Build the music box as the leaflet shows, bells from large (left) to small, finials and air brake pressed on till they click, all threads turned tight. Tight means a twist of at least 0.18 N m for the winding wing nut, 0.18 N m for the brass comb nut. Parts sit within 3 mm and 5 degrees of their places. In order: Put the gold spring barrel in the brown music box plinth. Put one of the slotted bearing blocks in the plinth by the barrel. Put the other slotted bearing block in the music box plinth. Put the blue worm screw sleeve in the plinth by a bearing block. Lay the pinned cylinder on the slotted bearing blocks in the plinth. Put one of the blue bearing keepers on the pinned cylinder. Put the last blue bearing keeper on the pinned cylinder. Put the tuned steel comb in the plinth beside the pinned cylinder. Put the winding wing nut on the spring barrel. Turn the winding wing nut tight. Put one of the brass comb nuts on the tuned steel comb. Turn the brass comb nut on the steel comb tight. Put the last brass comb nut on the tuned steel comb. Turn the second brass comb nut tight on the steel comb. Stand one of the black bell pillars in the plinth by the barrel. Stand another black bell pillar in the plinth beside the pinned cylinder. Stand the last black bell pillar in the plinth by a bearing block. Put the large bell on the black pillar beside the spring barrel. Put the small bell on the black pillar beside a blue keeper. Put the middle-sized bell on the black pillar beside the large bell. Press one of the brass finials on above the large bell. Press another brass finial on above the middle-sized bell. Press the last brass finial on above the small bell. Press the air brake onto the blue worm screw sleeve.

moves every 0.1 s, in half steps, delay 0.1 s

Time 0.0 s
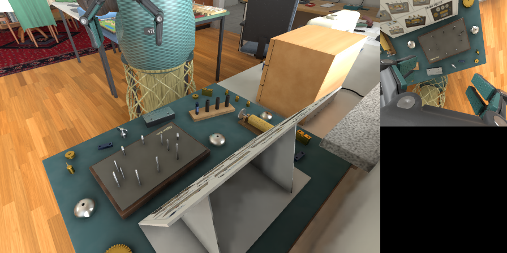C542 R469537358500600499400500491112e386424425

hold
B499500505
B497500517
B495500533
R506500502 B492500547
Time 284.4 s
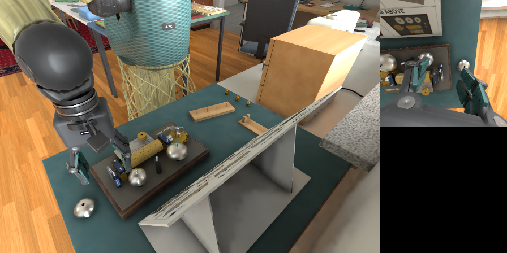C542 R455586314501600500404500471072e380461381

R476498492500536500500
R474500491499536502500
R477500490500534500500e501492506
R476500492502534501500e498496503
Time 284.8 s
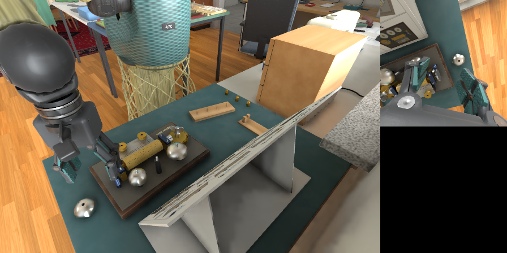C542 R450586312501600499400501499072e380458383

R475504494502536501500e502494504
R476508492499536502500e508492503
R477512490499536502500
R476518492500536500500
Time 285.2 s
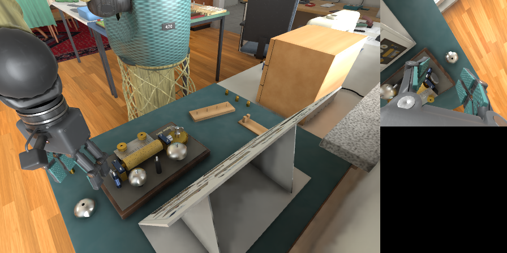C542 R444587310500600500403500526072e381457383

R476528492500534500500
R478548493500532500500
R482562494500526500500e517524478
R491558496499516502500e514526478
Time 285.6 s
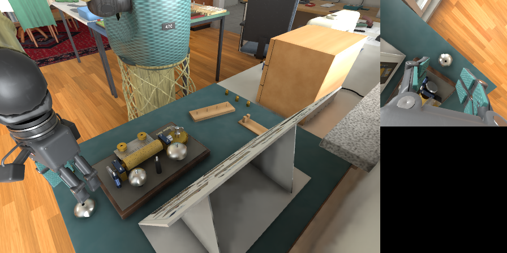C542 R439595309500600500413500550072e384460380

R497544500
R500528503
R502514501
R500508500
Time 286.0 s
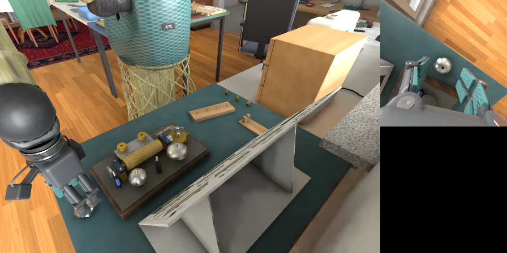C542 R438605308500600500416500554072e386463378

hold
R502502501
hold
hold
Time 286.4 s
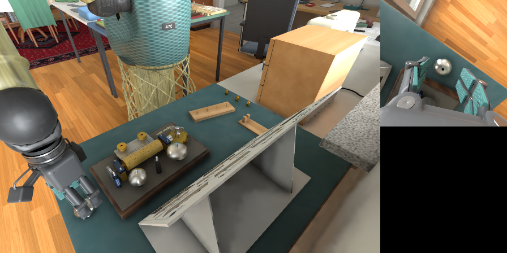C542 R438605308500600500416500554072e386463377

hold
R501514498
R502528494
R501534496
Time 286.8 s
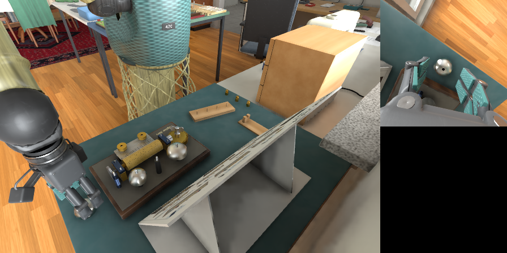C542 R438608308500600500416500554072e388465376

R501530498
R502520501
R502510501500500500500
hold
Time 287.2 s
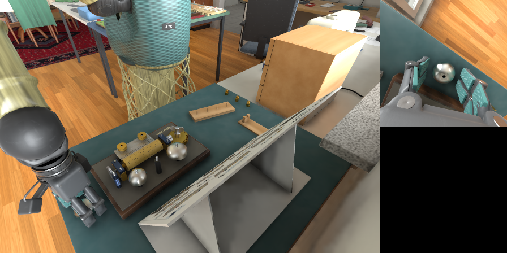C542 R438613307500600500416500554072e389468374

R500502500
R500500500500500500469
hold
hold
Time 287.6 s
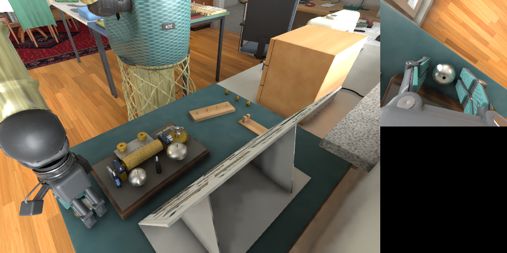C542 R438614307500600500416500554048e389468373

hold
hold
hold
R500476503500500500504e486492509
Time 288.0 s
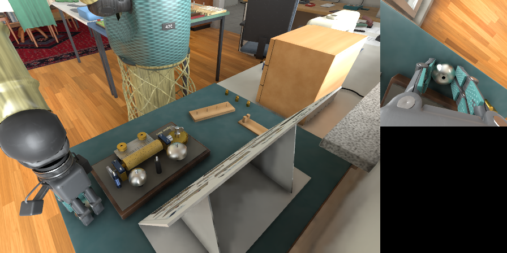C542 R438614307500600500416500554048e389468373

R500450503
R503420502
R511400506e482450537
R530400517500504500500e497446538
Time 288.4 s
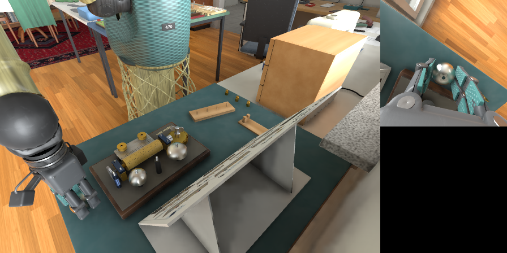C542 R439601307500600500416500554048e385460380

R551416529500510500500e520446533
R575444539502514501500e548454523
R591470549502516501500e566464515
R596486552500518500500e576468512
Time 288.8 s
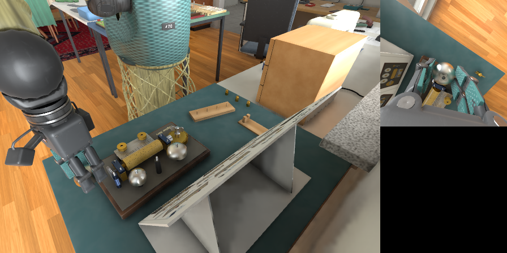C542 R452586314500600500420500560048e394450385

R596490552500518500500e576472512
R596494552501516498500
R591502549501516498500
R565514537501512498500
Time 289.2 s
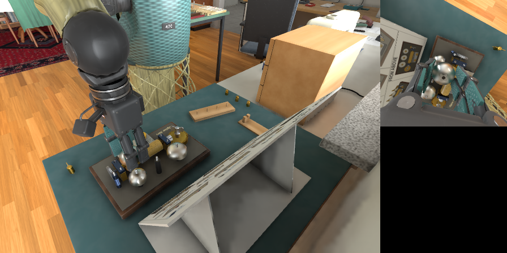C542 R473584326500600500429500570048e412444388

R537522521498506499500
R514522508e512510491
R503516502e500512490
R500510500e499508494
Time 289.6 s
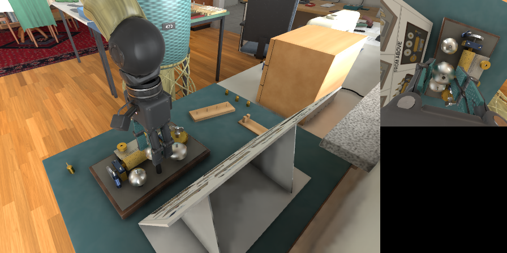C542 R480589330500600499432501574048e417446387

Re502504497
hold
R499500502
hold
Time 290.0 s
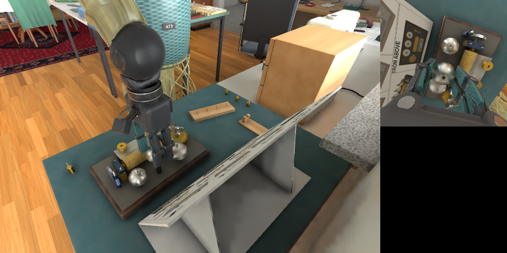C542 R480590330501600499432501573048e418446387

hold
hold
R500500500
R500502500
R500506500
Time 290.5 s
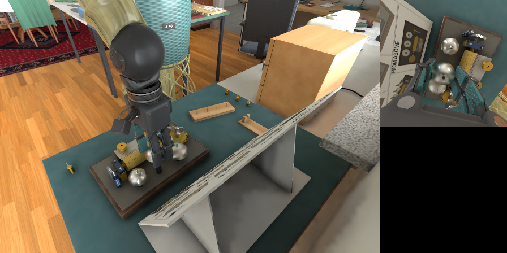C542 R480590330501600499432501573048e418446387

R500508500
R500510500
R500510500
R502510501
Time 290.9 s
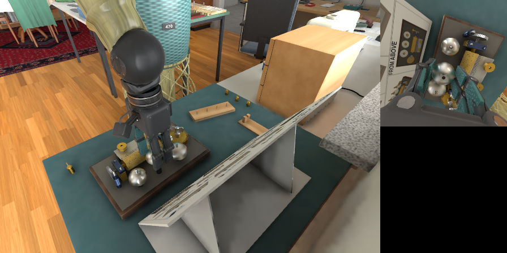C542 R480593329500600499432501573048e419447386

R502508501
R499510502
R499510502
R500510500
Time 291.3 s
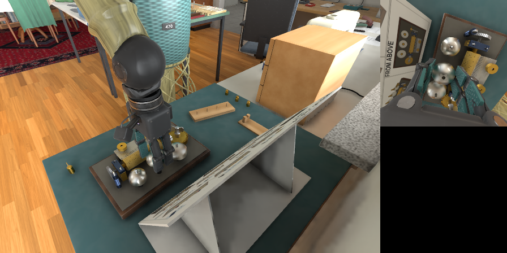C542 R480595330501600499432501573048e420448385

R500510500
R502510501
R502510501
R500510500
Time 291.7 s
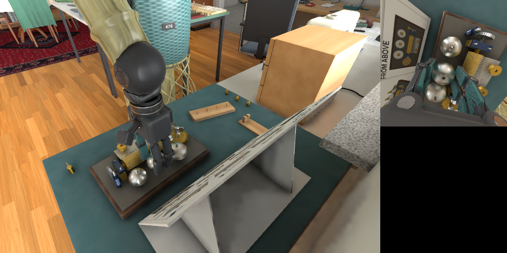C542 R480597330500600499432501573048e421449384

R500508500
R500508500
R500510500
R500510500
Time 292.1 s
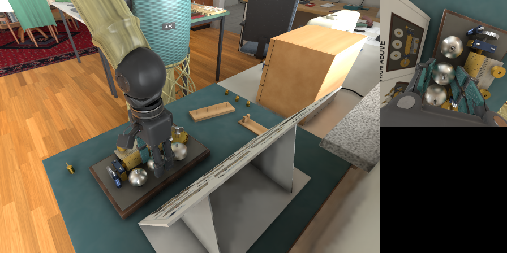C542 R480600329501600499432501573048e422451383

R499510502
hold
hold
R500500500
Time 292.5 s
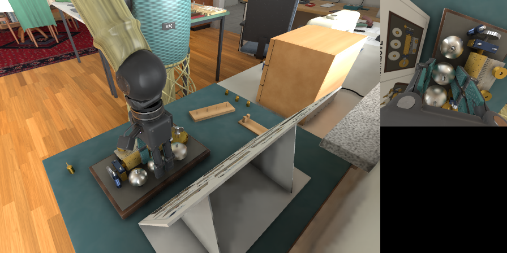C542 R480600330501600499432501573048e422451383

hold
hold
hold
R500500500500500500510
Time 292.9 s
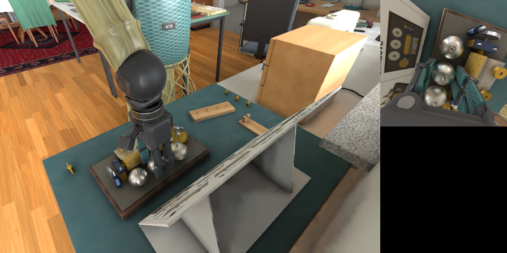C542 R480600330501600499432501573048e422451383

R500500500500500500506
hold
hold
hold
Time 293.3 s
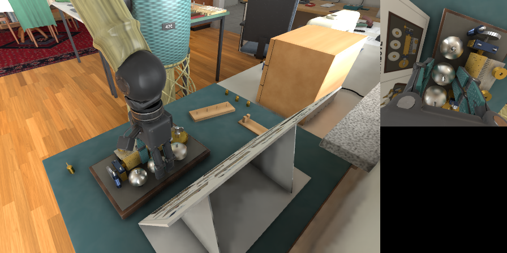C542 R480600329501600499432501573054e422451383

R502488501
R502472501
R502454504
R504444508500500500482
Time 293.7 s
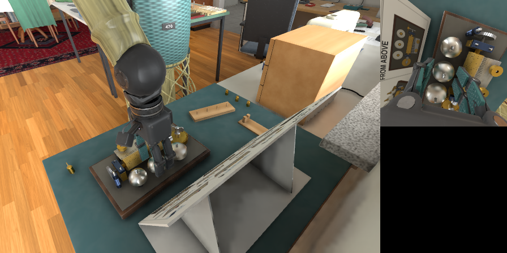C542 R480595330501600499432501573054e421448386

R522450531e500468530
R544462561e522464534
R560478580e544466538
R565490589e555470537
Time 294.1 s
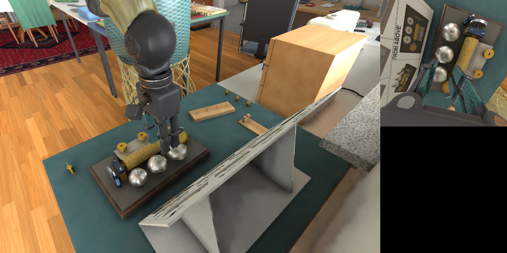C542 R489586341501600499432501573036e425440393

R564498591502500501500e559476535
R565500589e559478537
R564500591e559482537
R564500591e558484539
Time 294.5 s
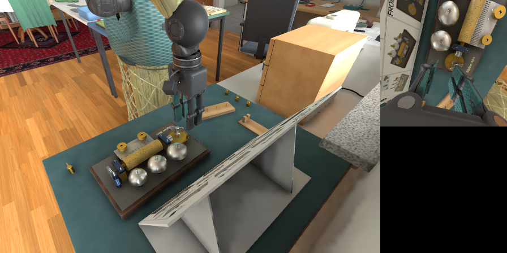C542 R505586364500600499432500573036e439435402

R564500591e560486540
R565500589e557488541
R565498589e557490543
R565498589e557492543
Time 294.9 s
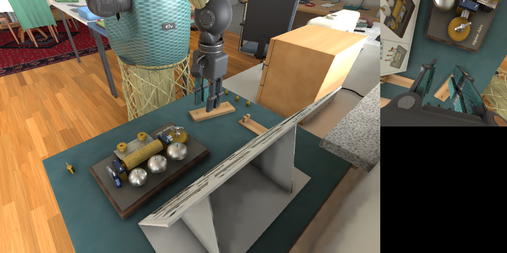C542 R519586383500600499432500573036e453431412

R564500591e556494545
R564500591e555496547
R564500588e553498545
R564500588e553500545
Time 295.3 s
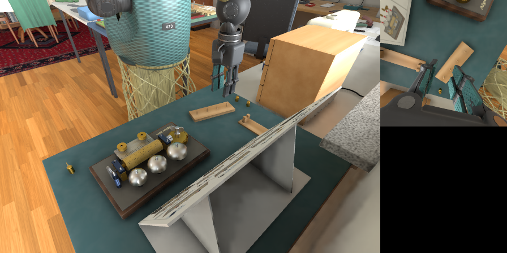C542 R532586401500600499432500573036e466430424

R565504587502500501500e555504547
R565510587e558510546
R555536577e560524527
R541564559e557544491
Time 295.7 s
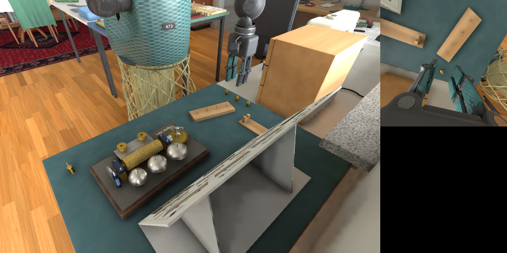C542 R545590420499600500432500573036e480432433

R526570532e545550467
R510560510e529542462
R500540503e516530469
R499524502e506518479
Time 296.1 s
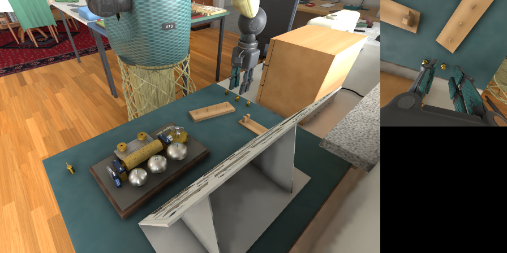C542 R549603424499600500432499573036e487442427

R500514500e503510490
R500508500e502504497
Re501502498
hold
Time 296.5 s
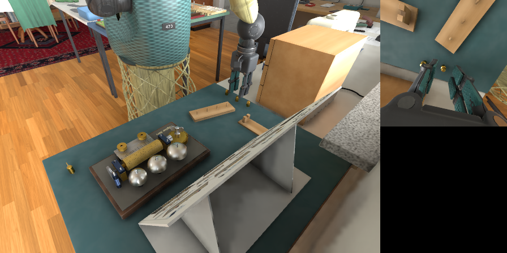C542 R549605424500600500432499573036e488443425

hold
R500514500
R502528501
R502534501e520522490
R500530500498500499500e510522480
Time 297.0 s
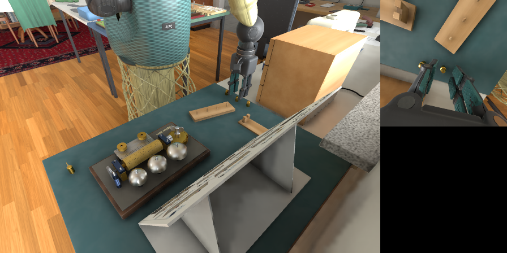C542 R549610424499600501432499573036e491446424

R498522499e506518485
R500512500
R502504501
hold
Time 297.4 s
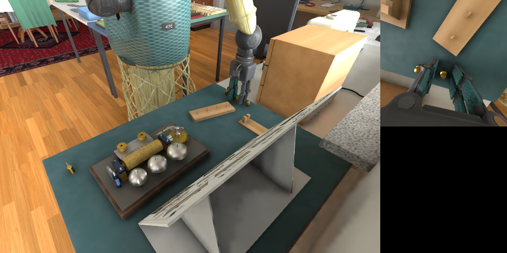C542 R549613424500600500432500573036e492449422

hold
R500500500500500500464
R500500500
hold
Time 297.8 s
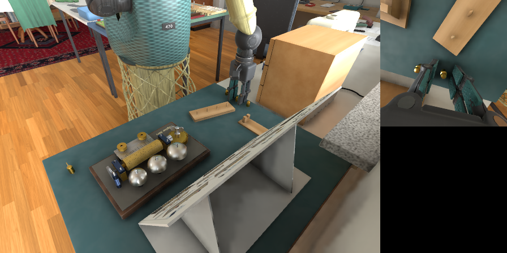C542 R549613424500600500432500573013e492449422

hold
hold
hold
R500478500
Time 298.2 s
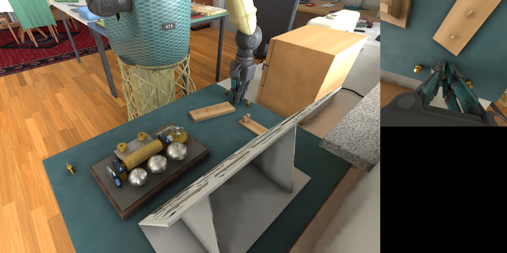C542 R549613424500600500432500573008e492449422

R496454495
R484434478
R470428460e423460469
R458442436e417470455
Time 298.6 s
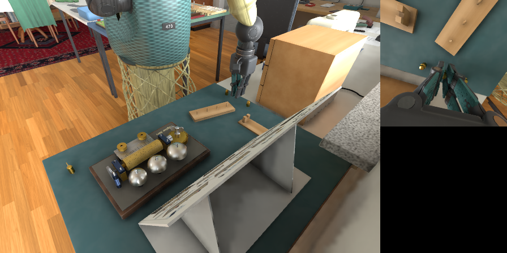C542 R546600420500600500432501573008e480441420

R449464421e422484451
R443478417e426492452
R441482415e429494454
R442482414e430496457
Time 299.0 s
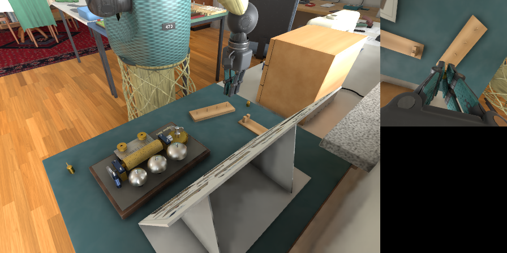C542 R535594404500600500432500573008e463438409

R442484414e430500460
R442486414e429502461
R442484414e429502464
R442484414e428504466
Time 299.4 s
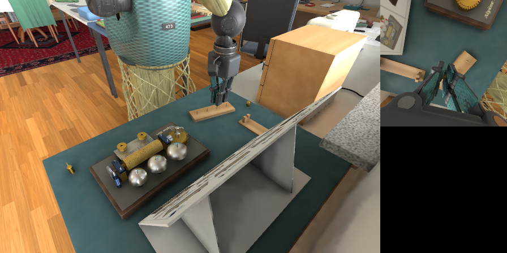C542 R522591385500600500432500573008e446439400

R442484414e428508469
R442484414e430510473
R442484414e430510473
R442484414e432512474
